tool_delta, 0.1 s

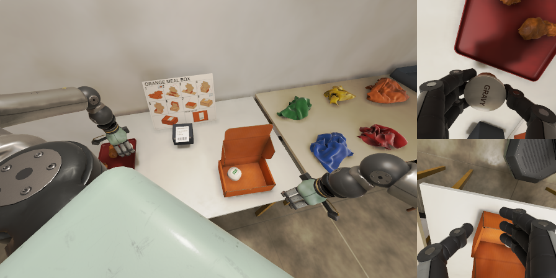R 336 618 196, -10 98 18, -87 0 -49, 40, tips 0 -30 145, 23 28 147, 0 28 147, -23 28 147. L -411 652 437, 0 100 1, -50 -1 87, 44, tips 0 30 145, 23 -24 146, 0 -31 147, -23 -24 146. Base. Head 32 53. Camera 783, 0 80 60, 100 0 0

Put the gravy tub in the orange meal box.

R500500500500500500501t500500500i500500500m500500500r500500500 L463452499501500486485t500492499i500501500m500511498r500501500 B500500500
